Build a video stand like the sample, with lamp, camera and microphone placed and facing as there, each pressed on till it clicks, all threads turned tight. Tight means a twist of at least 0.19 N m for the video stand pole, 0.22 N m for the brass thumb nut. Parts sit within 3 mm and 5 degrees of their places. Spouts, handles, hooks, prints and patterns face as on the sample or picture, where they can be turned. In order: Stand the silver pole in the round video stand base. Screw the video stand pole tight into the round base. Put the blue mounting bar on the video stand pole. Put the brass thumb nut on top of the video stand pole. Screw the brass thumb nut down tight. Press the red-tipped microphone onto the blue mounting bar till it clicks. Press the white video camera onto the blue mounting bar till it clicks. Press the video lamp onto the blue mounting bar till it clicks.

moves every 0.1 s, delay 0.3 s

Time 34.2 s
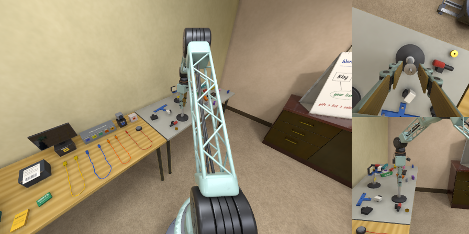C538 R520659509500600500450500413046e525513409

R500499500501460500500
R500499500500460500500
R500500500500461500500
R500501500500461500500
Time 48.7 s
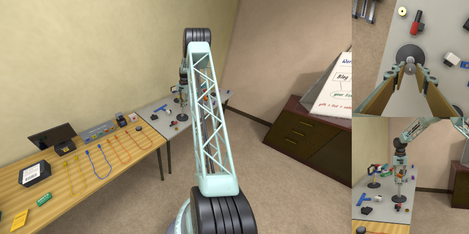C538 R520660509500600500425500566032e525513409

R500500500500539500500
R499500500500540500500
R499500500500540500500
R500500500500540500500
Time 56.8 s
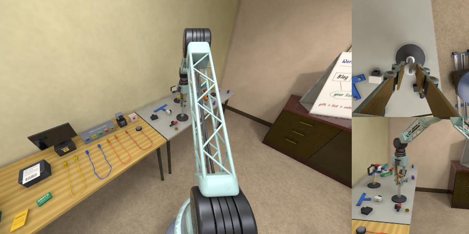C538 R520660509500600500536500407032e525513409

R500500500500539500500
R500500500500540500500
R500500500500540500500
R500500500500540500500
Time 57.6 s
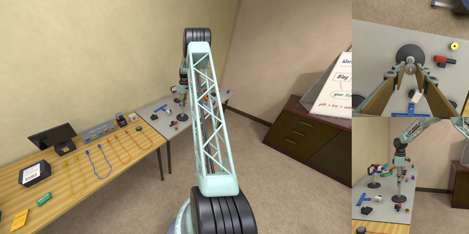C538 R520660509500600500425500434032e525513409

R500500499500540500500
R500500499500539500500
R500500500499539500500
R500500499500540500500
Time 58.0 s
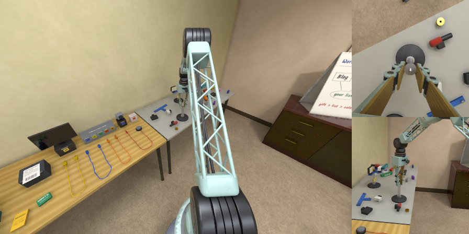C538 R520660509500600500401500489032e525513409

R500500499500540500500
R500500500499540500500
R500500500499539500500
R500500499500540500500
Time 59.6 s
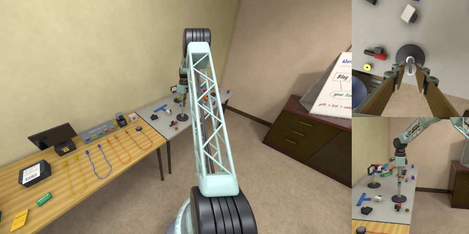C538 R520660509500600500567500574032e525513409

R500500500500525500500
hold
hold
hold
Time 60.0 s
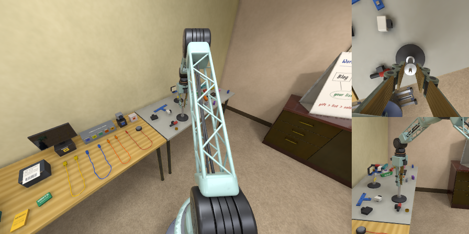C538 R520660509500600500597500525032e525513409

R500500500500500500514
hold
hold
hold
hold
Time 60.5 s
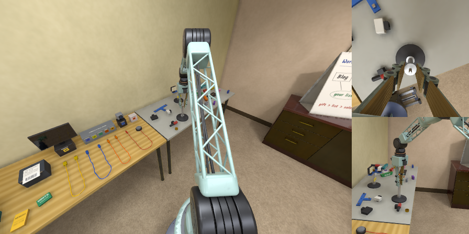C538 R520660509500600500597500523032e525513409

hold
R500500500500492500500
R500500500500477500500
R500500500500465500500
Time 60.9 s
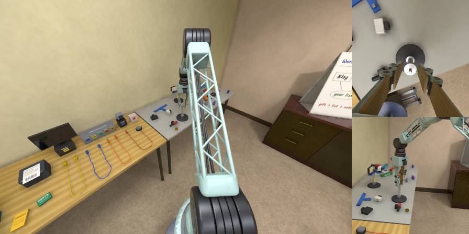C538 R520660509500600500597500523046e525513409

R500500500500460500500
R500500500500460500500
R500500500500460500500
R500500500500460500500
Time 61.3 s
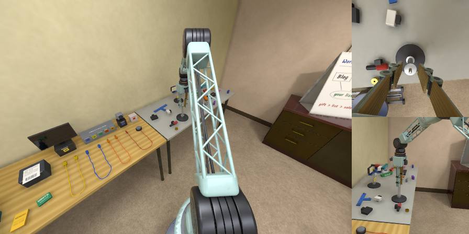C538 R520660509500600500582500558046e525513409

R500500500500460500500
R500500500500460500500
R500500500500461500500
R500500500500461500500
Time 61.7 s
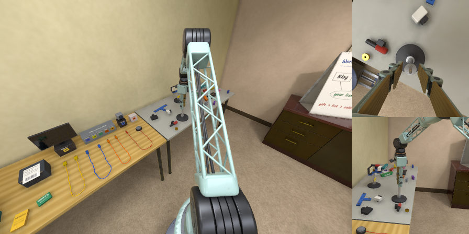C538 R520660509500600500534500594046e525513409

R500500500500460500500
R500500499500460500500
R500500499500460500500
R500500500500461500500
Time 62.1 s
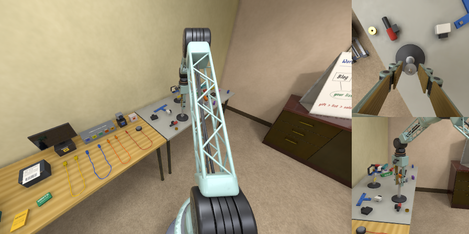C538 R520660509500600500475500597046e525513409

R500500501499461500500
R500500500499461500500
R500500500500460500500
R500500500501460500500
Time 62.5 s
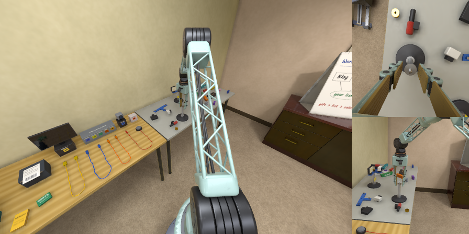C538 R520660509500600500424500565046e525513409

R500500500500460500500
R500500500500461500500
R500500500500462500500
R500500500500474500500
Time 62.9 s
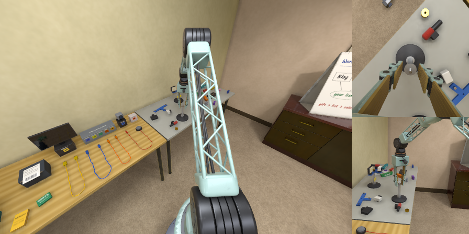C538 R520660509500600500400500510046e525513409

R500500500500490500500
hold
R500500500500500500460
R500500500500500500460
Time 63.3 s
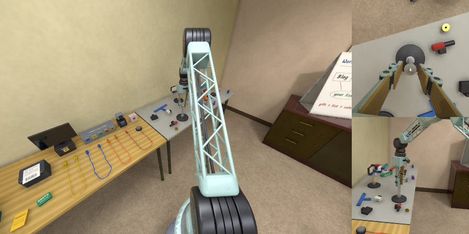C538 R520660509500600500407500464046e525513409

R500500500500500500460
hold
hold
hold
hold
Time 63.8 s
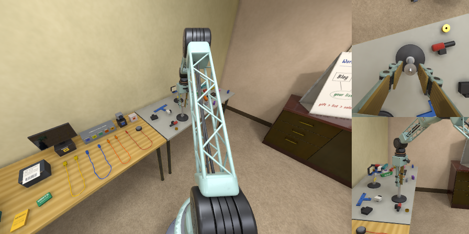C538 R520660509500600500407500464046e525513409

R500500500500500500463
hold
hold
R500500500500501500500
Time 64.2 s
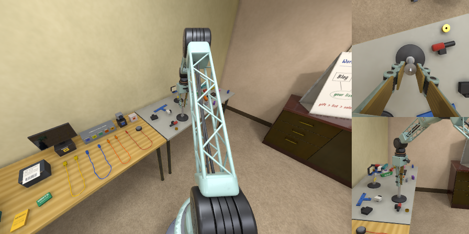C538 R520660509500600500407500464033e525513409

R500500500500514500500
R500500500500530500500
R500500500500538500500
R500500500500539500500
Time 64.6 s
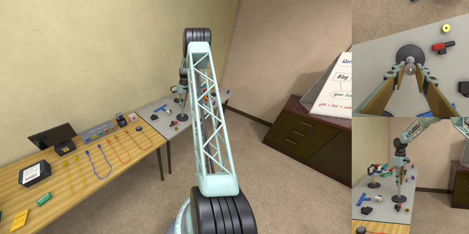C538 R520660509500600500406500465032e525513409

R500500500500539500500
R500500500500539500500
R500500500500539500500
R500500500500540500500
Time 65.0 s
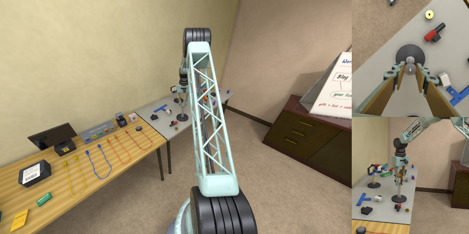C538 R520660509500600500401500516032e525513409

R500500500500540500500
R500500500500539500500
R500500500500539500500
R500500500500540500500
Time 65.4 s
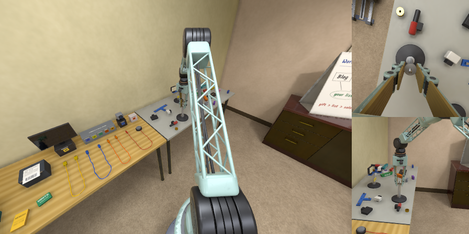C538 R520660509500600500427500569032e525513409

R500500500500540500500
R500500500500539500500
R500501499500538500500
R500503499500532500500
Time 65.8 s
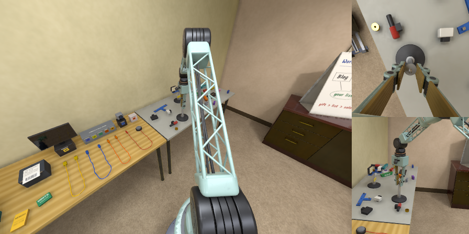C538 R520660509500600500479500598032e525513409

R500507499500525500500
R500509499500520500500
R500510499500519500500
R500511499500520500500
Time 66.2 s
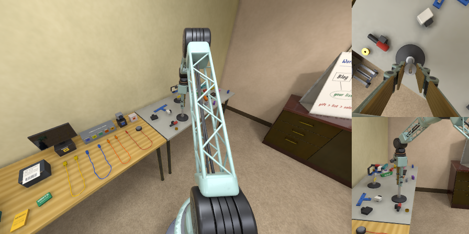C538 R520660509500600500534500594032e525513409

R500511499500520500500
R500511499500519500500
R500511499500519500500
R500511499500515500500
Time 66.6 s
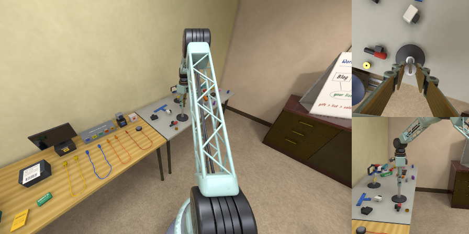C538 R520660510500600500561500579032e525514410

hold
hold
R500505499499504500500
R500501499499504500518
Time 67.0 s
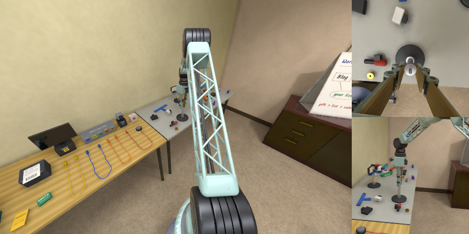C538 R520660510500600501577499564032e525513410

R500500499
hold
hold
hold
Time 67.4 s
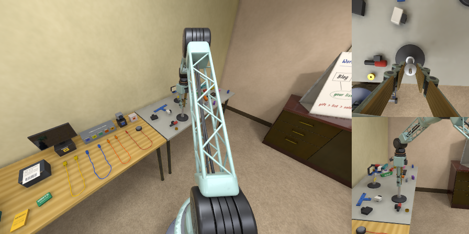C538 R520660509500600501578499562032e525513409

hold
hold
hold
R500496500
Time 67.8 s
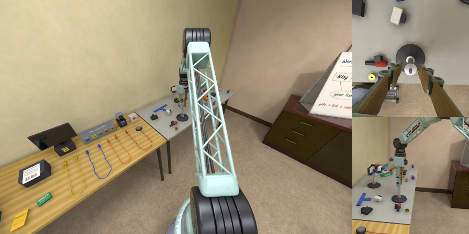C538 R520660509500600500580500561050e525513409

R499490500
R498482501
R496478503501499501500
R489480509501499502500
R480485515502498502508
R470498522503497503500
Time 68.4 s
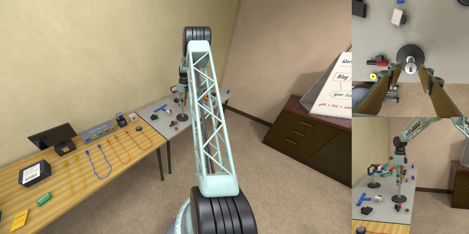C538 R519656509500600500580500561050e525511408

R463507526504496504500
R459515529505495504500
R458520530505495505500
R459522530506495505500
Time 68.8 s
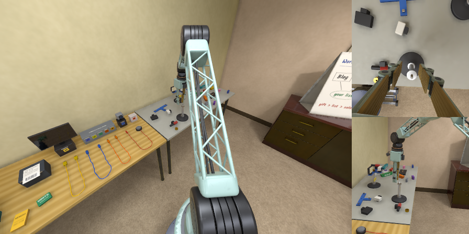C538 R511650515497600503578501563053e522512408

R460524529506496505500
R460525528507496506500
R461527529507495506500
R462529528507495506500
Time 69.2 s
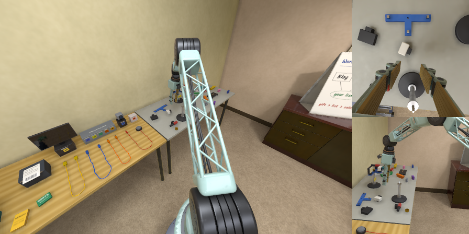C538 R494657528491599508573501569058e514524415

R463531527507496506500
R468528524507496506500
R472525520506496505500
R481519514505498504500
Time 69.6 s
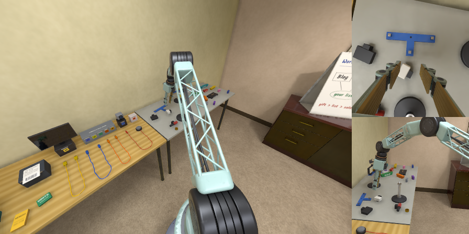C538 R477669540484598513568501574058e508540421

R488512510504499503500
R495504505
hold
hold
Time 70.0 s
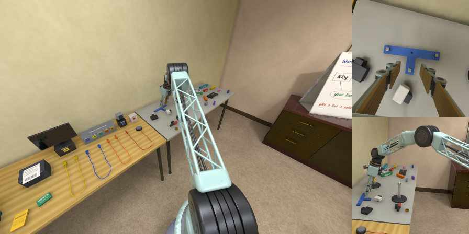C538 R465679548478596518564501577058e504553425

hold
R500505501
R498510502
R496518504
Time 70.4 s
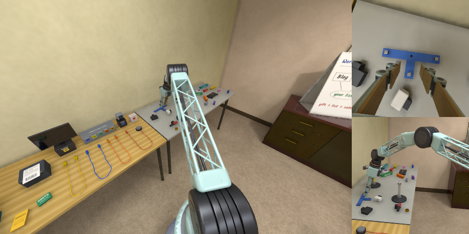C538 R464680549476595520564500577058e503554426

R495523505
R495523505
R495519504
R496511503
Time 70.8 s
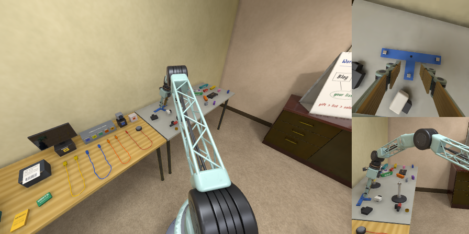C538 R463684550476595519564500577058e503558427

R498507501
hold
R500500500500500500500
hold
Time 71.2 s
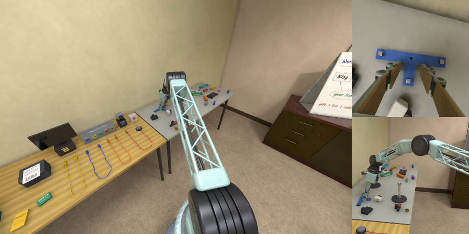C538 R461693552476595519564500577058e502566429

R500500500500500500460
R500500501500500500460
R500500500500500500460
hold
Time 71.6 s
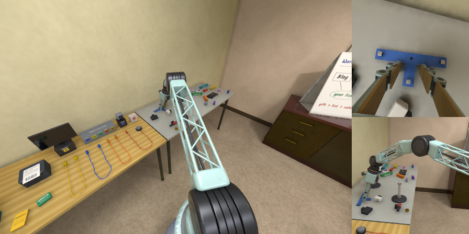C538 R461693552476595519564500577058e502567429

R500500500500500500460
R500500500500500500465
R500500500
hold
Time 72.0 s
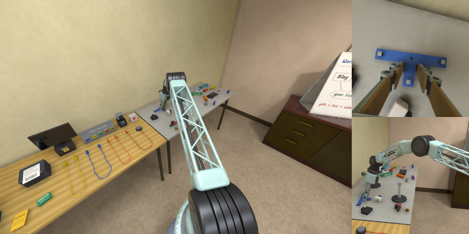C538 R461693552476595519564500577042e502567429

hold
hold
R500496500
R501491501500499499500
